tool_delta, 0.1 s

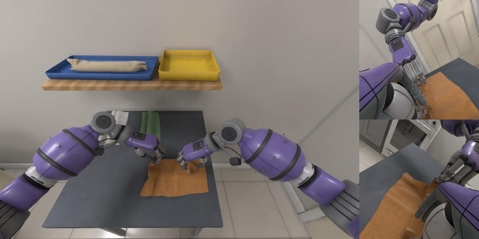R 49 501 250, 0 100 0, -100 0 0, 36, tips 15 22 124, 21 72 125, 4 73 125, -12 75 122. L -92 475 261, 24 96 -14, -97 24 -4, 0, tips 16 -42 123, 21 -56 125, 5 -55 125, -13 -52 122. Base. Head 0 45. Camera 561, 0 70 71, 100 0 0

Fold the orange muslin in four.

R498503507500500500497t500501500i500499500m500498500r500497500 Lt501488495i499508497m500503499r500500500
